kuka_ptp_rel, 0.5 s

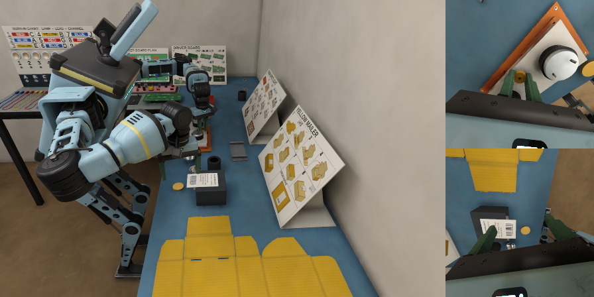R joints 118 79 -78 121 -83 102 -63, 398 -394 167, -1 -1 -100, -96 -27 1, 102. L joints 115 30 -95 106 -93 85 -164, 467 101 57, 0 0 -100, -87 -49 0, 22. Torso joints 405. Base. Camera 485 -1066 700, 6 83 -55, 100 -7 1

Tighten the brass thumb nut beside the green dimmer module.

L: PTP_REL {A1 -0.01, A2 -0.01, A3 0.01, A4 0.01, A5 -0.01, A6 0.02, A7 -0.14}
L: GRIP(34.5)
